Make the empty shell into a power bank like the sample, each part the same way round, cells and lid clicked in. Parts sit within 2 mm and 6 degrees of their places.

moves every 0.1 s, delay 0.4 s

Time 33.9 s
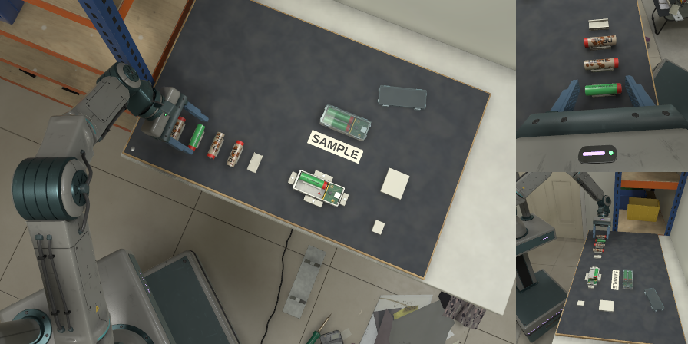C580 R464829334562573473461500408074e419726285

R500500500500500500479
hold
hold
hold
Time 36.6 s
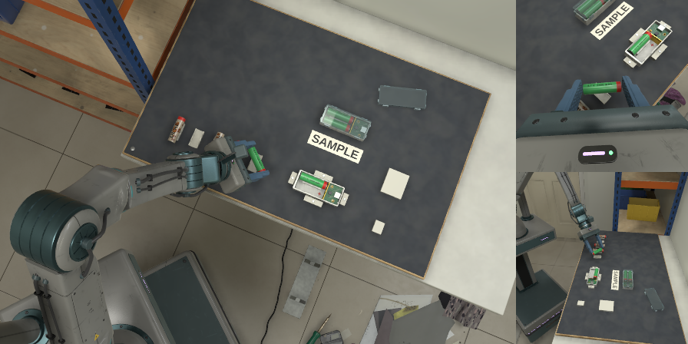C580 R501822318561574529544500410064e430706267

R525501490500481500500
R526502490500481501500
R525503489501482501500e556508454
R524503489501483500500e554511451
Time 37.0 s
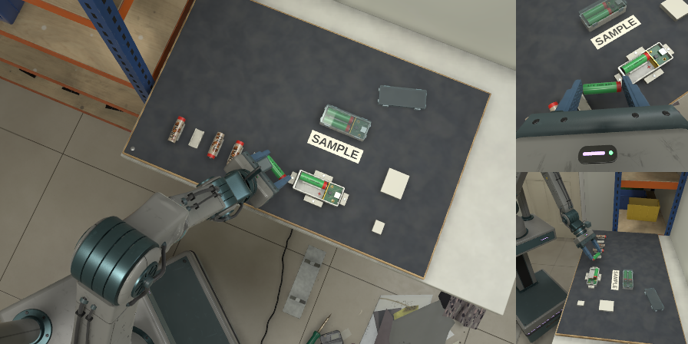C580 R512822314552573544565500424064e452702257

R521503491501484500500e548514454
R518503492500486500500e541516458
R516503493500489500500e533516463
R512503494501492500500e526515471
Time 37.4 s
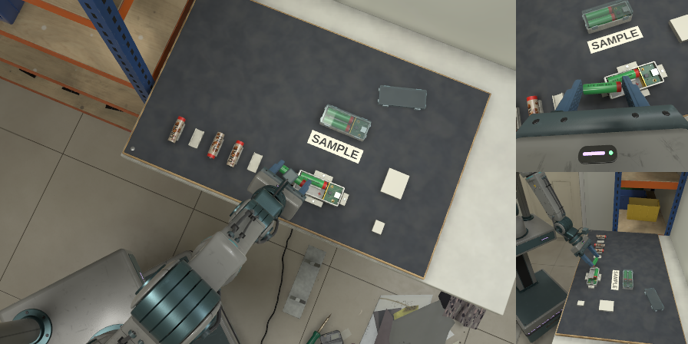C580 R522823310539574555581501442064e472703242

R508503497501495500500e518511480
R505502498500497500500e511508487
Re506505493
hold
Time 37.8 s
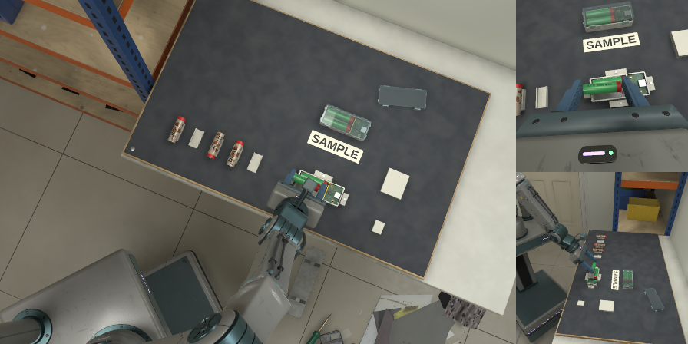C580 R528824307529574561590500456064e489709225

hold
hold
hold
hold
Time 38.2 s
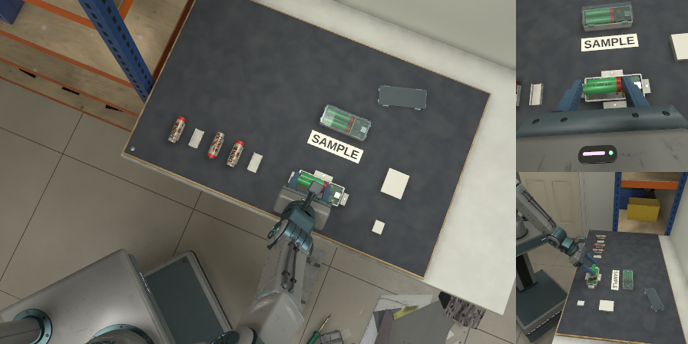C580 R531825306526573563592501461064e494713219

hold
R499501500
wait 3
R500502497
R500505494500500499500
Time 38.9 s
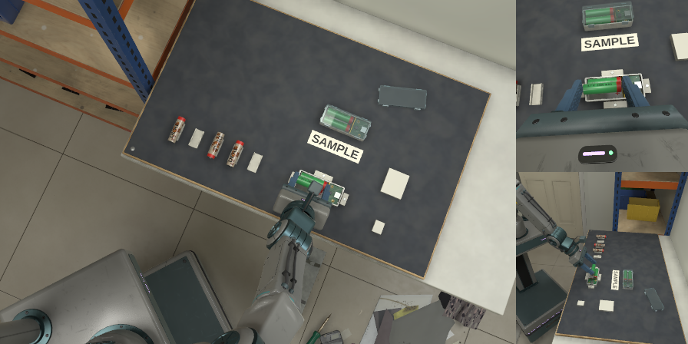C580 R530826306526573563592501461064e494713219

R501507494
R500507497e504504499
R500507499e505505499
R500507499500501500500e505506499
R500508499e506506500
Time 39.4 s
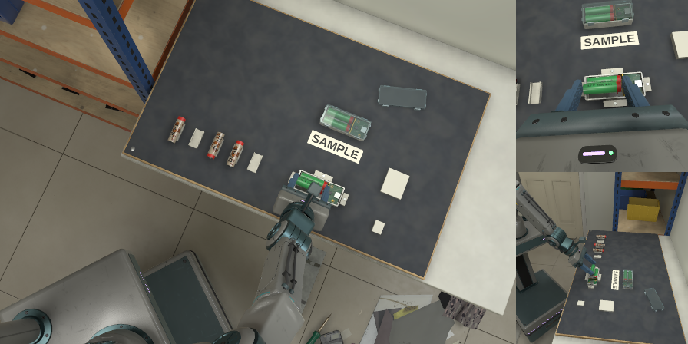C580 R530826305526573563592501461064e494713219

R499509500e506507501
R499510500
R500511500
R500509500
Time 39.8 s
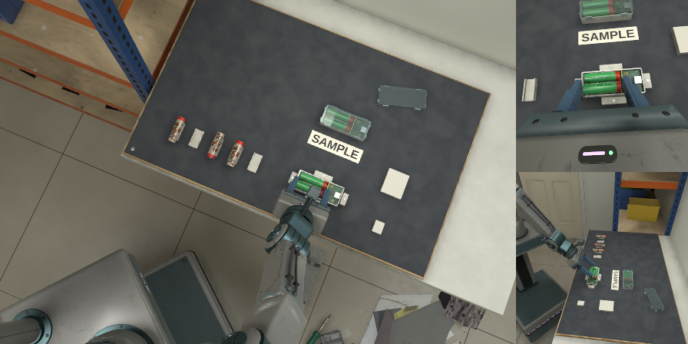C580 R530829304527573563592500461064e496715218

hold
hold
R500505500
R500502500
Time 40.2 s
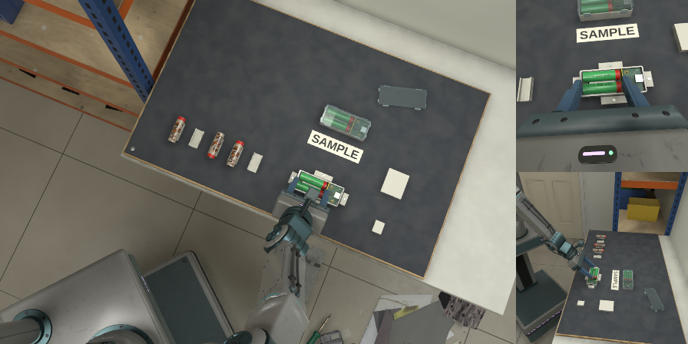C580 R530831304528573563592499460064e498717218

R500501500e501500498
R500500500499500501510e502501497
hold
hold
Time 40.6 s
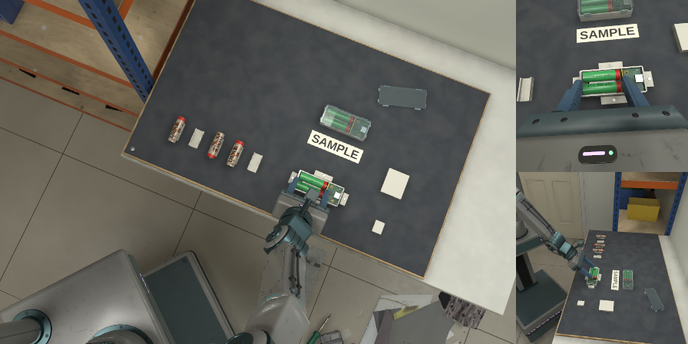C580 R530831304528572563592499460064e498717218

hold
hold
R500496500
R501490501
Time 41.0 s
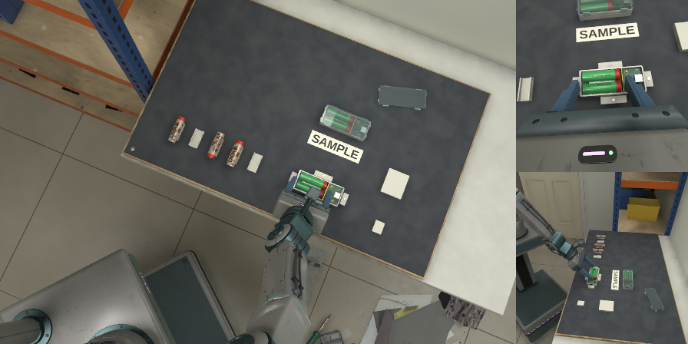C580 R531831304527573562592500460074e498717217

R509485509501504499500
R517483516501507499500
R514489514e495497510
R506495506500502500500e503503497
Re508506489
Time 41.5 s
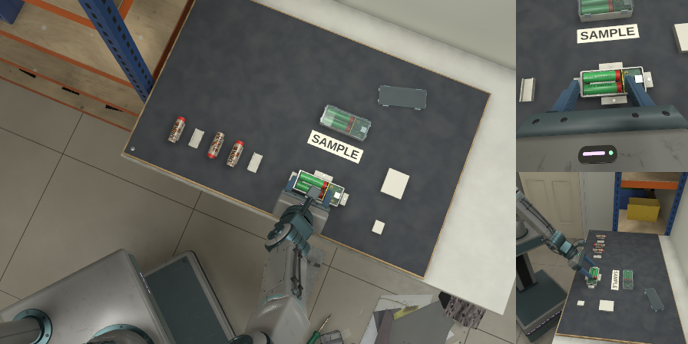C580 R530830304527573562592500460074e497716217

R501500499e509507489
R500501500e509508488
Re509509487
R501500501500501500513e509509489
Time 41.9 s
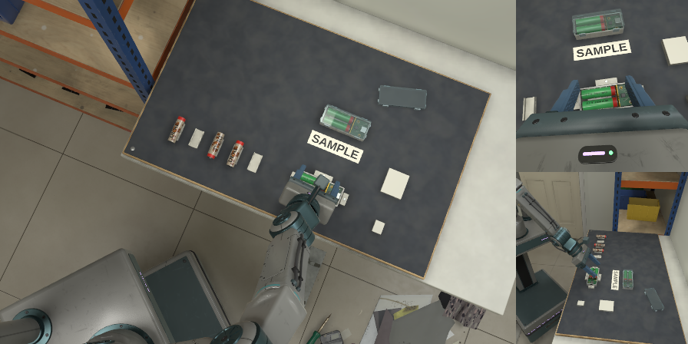C580 R535825309531573561589500455074e496715220

R514496513501506499500e504506507
R529492527502512498500e498503529
R537493538503516498500
R539494540503517498500
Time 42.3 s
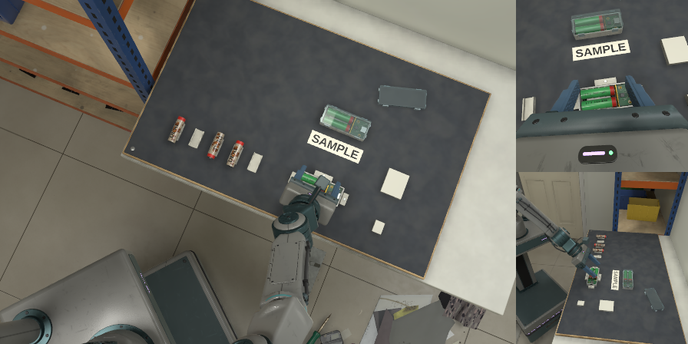C580 R535825309531573561589500454074e499718215

R540497538502517498500
R540498538502517497500
R539500538502517497500
R540502537502517497500
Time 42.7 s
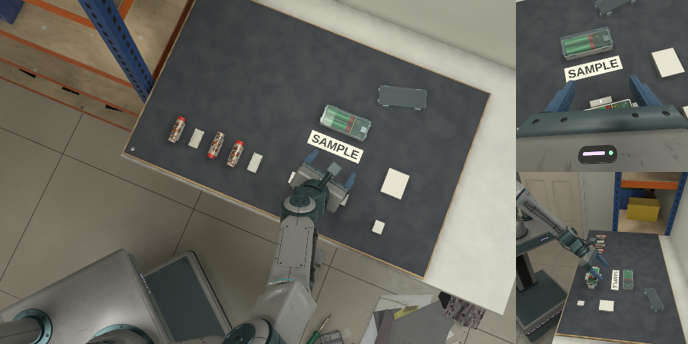C580 R542823315539571559584500445087e499720223

R540502538502517497500
R538504539502517496500
R535505535502515497500
R530507530501513497500
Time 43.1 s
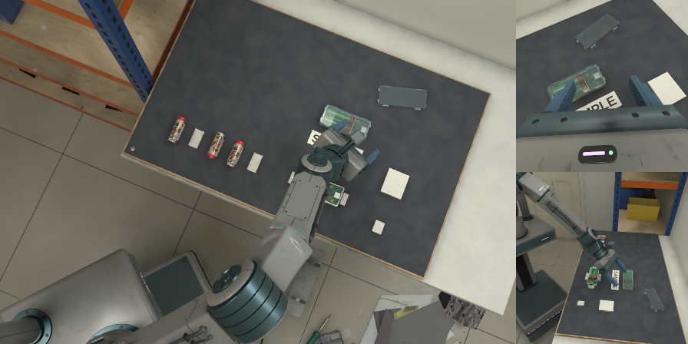C580 R560822333555568549567500426087e496725245

R524506522501510498500
R517506517501507498500
R511504510501505498500
R506503506
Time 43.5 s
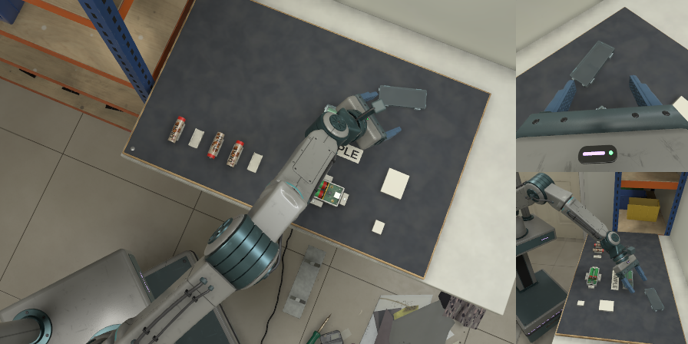C580 R573823346566564539551500414087e494741262

R503501502
hold
hold
R500500500
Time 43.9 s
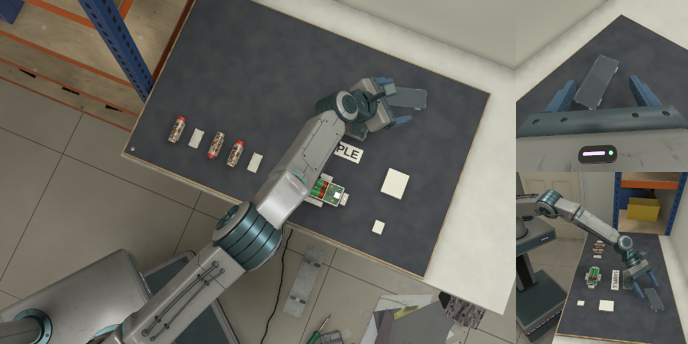C580 R582826355572562531539500408087e495755269

hold
R504502502500500500497
R511507507
R517512510
R516514510
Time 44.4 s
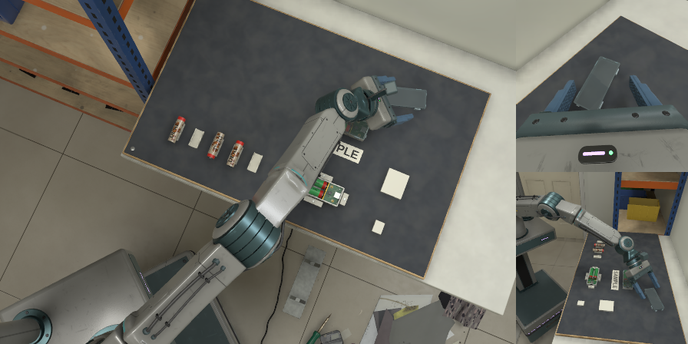C580 R583827356573562530538500408087e495757270

R512511506500500500500
R506508503
R503505501
hold
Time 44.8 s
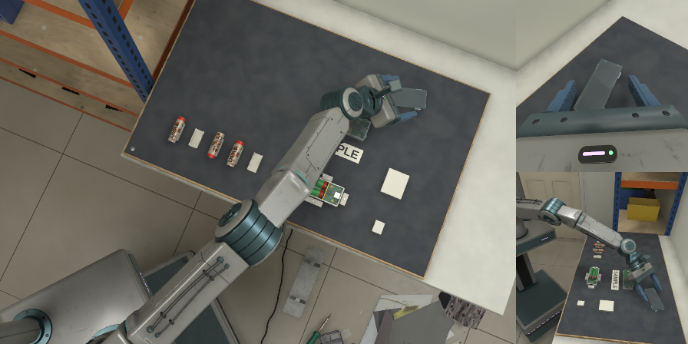C580 R587829358573562530538500408084e496766271

hold
hold
R500499500500500500460
R500499500500500500460
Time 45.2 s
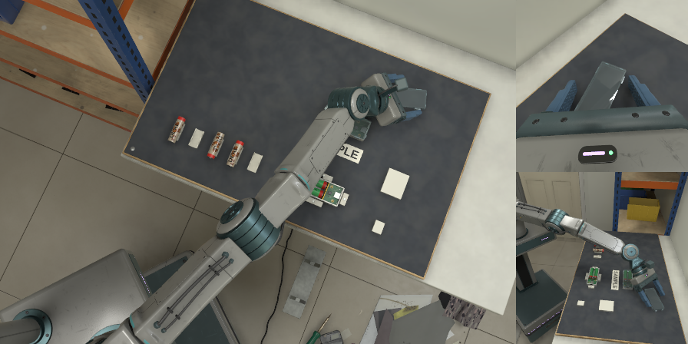C580 R590833360573562530538500408084e495776273

R500500500500500500463
hold
hold
hold
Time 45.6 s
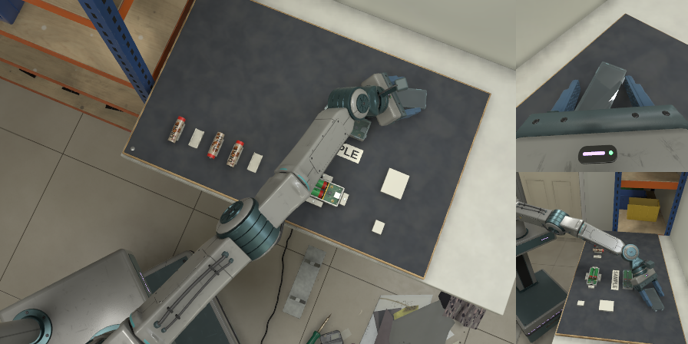C580 R590833360573562530538500408057e495777273

R500489500
R498478498
R490472490500504500500
R479477478500509500500
R468483467500514500500
R461488458499517500500
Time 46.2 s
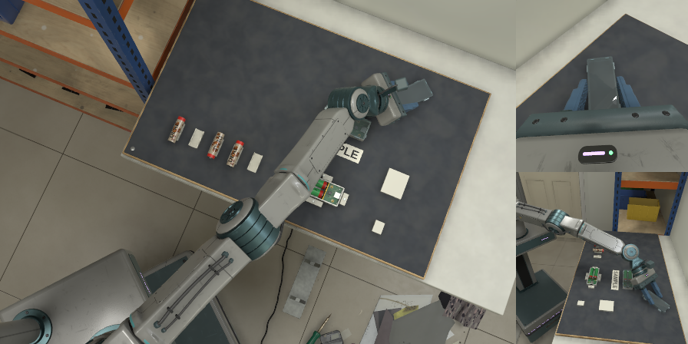C580 R590832360573562530538500408046e495776273

R457493454499519500500
R456497454499520500500
R456499455500520500500
R456500455500520500500
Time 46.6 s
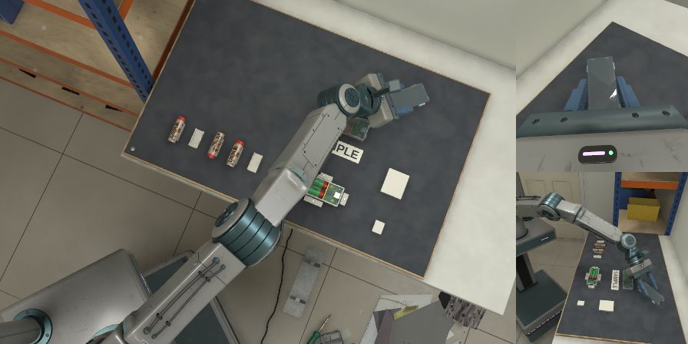C580 R583823353575562523529500404046e494754270

R456501455499520500500
R456502456499520500500
R458504459499518500500
R463505463500516500500
